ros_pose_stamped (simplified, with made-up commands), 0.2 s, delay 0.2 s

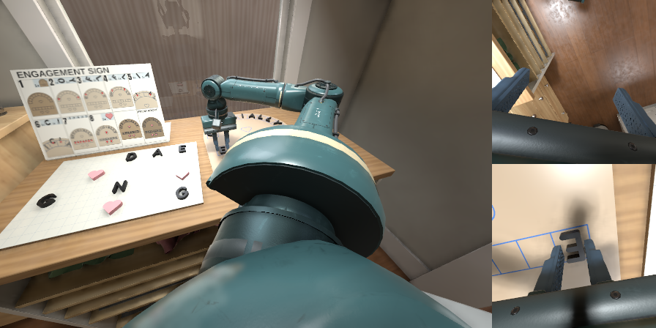R 304 -545 846, -2 -1 -100, 80 60 -2, 28. L 378 175 1136, 0 0 -100, 0 100 0, 110. Base. Head -72 40. Camera 56 -81 1196, 24 -73 -64, -95 -31 0
right_pose: {position: {x: 0.3037, y: -0.5454, z: 0.8463}, orientation: {x: -0.445, y: -0.895, z: 0.007, w: 0.005}}
right_gripper: {position: 0.0280}
left_pose: {position: {x: 0.3780, y: 0.1754, z: 1.1357}, orientation: {x: 0.001, y: -1.000, z: 0.000, w: 0.000}}
left_gripper: {position: 0.1100}
base: {forward: 0.0000, left: 0.0000, turn_left: 0.000}
head: {pan: -1.253, tilt: 0.701}

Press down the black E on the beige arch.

right_pose: {position: {x: 0.2943, y: -0.5521, z: 0.8468}, orientation: {x: -0.445, y: -0.896, z: 0.004, w: 0.008}}
left_pose: {position: {x: 0.3779, y: 0.1755, z: 1.1356}, orientation: {x: 0.001, y: -1.000, z: 0.000, w: 0.000}}
base: {forward: -0.0001, left: -0.0002, turn_left: 0.000}
